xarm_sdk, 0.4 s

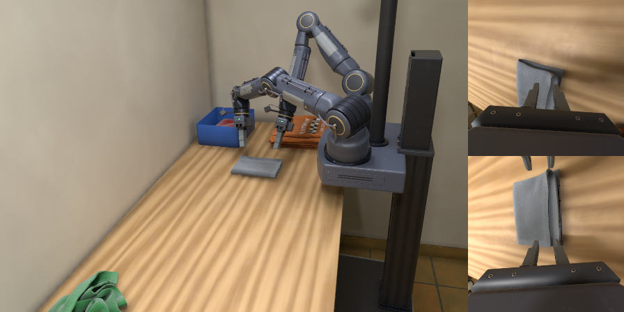R 376 -95 87, 18 41 -89, 5 -91 -41, 28. L 528 -87 86, -13 40 -91, 5 -91 -41, 28. Base. Camera -42 1522 809, 33 -85 -41, -94 -33 -5
right.set_servo_cartesian([376.3, -94.6, 86.8, -155.3, -10.9, -1.7])
right.set_gripper_position(220)
left.set_servo_cartesian([528.4, -86.7, 85.6, -155.8, 5.6, 5.8])
left.set_gripper_position(214)
base.move(0.0, 0.0, 0.0)

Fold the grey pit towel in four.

right.set_servo_cartesian([377.5, -84.9, 78.4, -161.4, -11.5, -0.5])
right.set_gripper_position(266)
left.set_servo_cartesian([525.7, -79.4, 76.9, -160.0, 5.3, 5.4])
left.set_gripper_position(281)
base.move(0.1, 0.0, 0.0)
